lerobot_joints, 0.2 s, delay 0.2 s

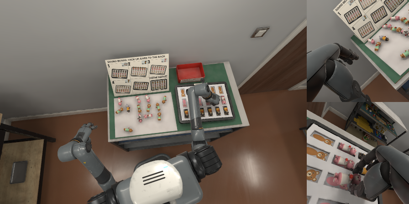R joints 4 13 21 97 -27 -111 94, 370 -545 977, 0 0 -100, -56 -83 0, 11, tips 16 28 123, 25 65 125, 6 45 64, -14 43 57. L joints -2 1 6 144 22 -108 -19, 420 248 1111, 0 -1 -100, -89 45 0, 96, tips 17 13 122, 29 -106 123, 6 -107 125, -18 -107 121. Torso joints 812. Base. Camera 129 -19 2093, 33 -13 -93, -39 -92 -1
{"right_j1.pos": 3.6, "right_j2.pos": 12.8, "right_j3.pos": 20.6, "right_j4.pos": 96.9, "right_j5.pos": -27.2, "right_j6.pos": -110.9, "right_j7.pos": 94.0, "right_grip.pos": 11, "right_thumb_x.pos": 16.0, "right_thumb_y.pos": 27.6, "right_thumb_z.pos": 123.1, "right_index_x.pos": 25.1, "right_index_y.pos": 64.9, "right_index_z.pos": 124.8, "right_middle_x.pos": 5.6, "right_middle_y.pos": 45.0, "right_middle_z.pos": 63.8, "right_ring_x.pos": -13.6, "right_ring_y.pos": 42.8, "right_ring_z.pos": 56.7, "left_j1.pos": -1.7, "left_j2.pos": 1.5, "left_j3.pos": 6.1, "left_j4.pos": 143.9, "left_j5.pos": 22.1, "left_j6.pos": -108.5, "left_j7.pos": -19.0, "left_grip.pos": 100, "left_thumb_x.pos": 16.9, "left_thumb_y.pos": 12.7, "left_thumb_z.pos": 121.9, "left_index_x.pos": 29.1, "left_index_y.pos": -106.0, "left_index_z.pos": 123.5, "left_middle_x.pos": 5.6, "left_middle_y.pos": -106.9, "left_middle_z.pos": 124.6, "left_ring_x.pos": -18.0, "left_ring_y.pos": -107.0, "left_ring_z.pos": 121.0, "t1.pos": 812.4, "forward.pos": 0.0, "left.pos": 0.0, "turn_left.pos": 0.0}

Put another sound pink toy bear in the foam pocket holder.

{"right_j1.pos": 3.5, "right_j2.pos": 13.2, "right_j3.pos": 21.0, "right_j4.pos": 95.8, "right_j5.pos": -26.8, "right_j6.pos": -109.6, "right_j7.pos": 94.1, "right_grip.pos": 0, "right_thumb_x.pos": 19.1, "right_thumb_y.pos": 32.5, "right_thumb_z.pos": 123.1, "right_index_x.pos": 25.1, "right_index_y.pos": 60.8, "right_index_z.pos": 123.7, "right_middle_x.pos": 5.6, "right_middle_y.pos": 44.0, "right_middle_z.pos": 65.8, "right_ring_x.pos": -13.6, "right_ring_y.pos": 41.8, "right_ring_z.pos": 58.7, "left_j1.pos": -1.6, "left_j2.pos": 1.5, "left_j3.pos": 6.0, "left_j4.pos": 143.9, "left_j5.pos": 22.0, "left_j6.pos": -108.5, "left_j7.pos": -18.9, "left_grip.pos": 100, "left_thumb_x.pos": 16.9, "left_thumb_y.pos": 12.7, "left_thumb_z.pos": 122.0, "left_index_x.pos": 29.1, "left_index_y.pos": -106.0, "left_index_z.pos": 123.5, "left_middle_x.pos": 5.6, "left_middle_y.pos": -106.9, "left_middle_z.pos": 124.6, "left_ring_x.pos": -18.0, "left_ring_y.pos": -107.0, "left_ring_z.pos": 121.0, "t1.pos": 812.4, "forward.pos": 0.0, "left.pos": -0.1, "turn_left.pos": 0.0}
